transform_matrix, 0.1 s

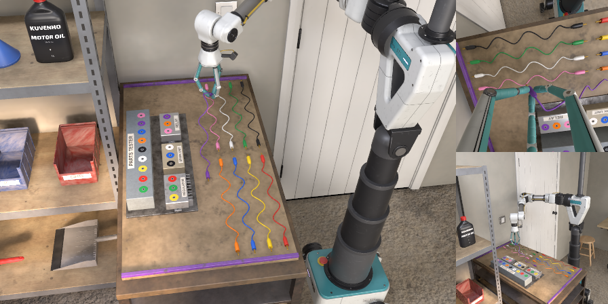R 502 -419 126, -2 -3 -100, 65 76 -4, 9, tips 0 -12 198, 9 5 199, -9 4 199. Base. Camera 682 1005 1229, -12 -71 -70, -99 15 2
matrix: -0.758 0.652 -0.024 0.502 0.652 0.758 -0.026 -0.419 0.001 -0.035 -0.999 0.126; gripper: 0.009; thumb: 0.000 -0.012 0.198; index: 0.009 0.005 0.199; middle: -0.009 0.004 0.199
base: 0.000 0.000 0.000

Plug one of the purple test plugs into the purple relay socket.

matrix: -0.563 0.822 0.090 0.492 0.826 0.560 0.060 -0.491 -0.001 0.108 -0.994 0.135; gripper: 0.000; thumb: 0.000 -0.001 0.194; index: -0.012 -0.004 0.190; middle: 0.012 -0.006 0.189
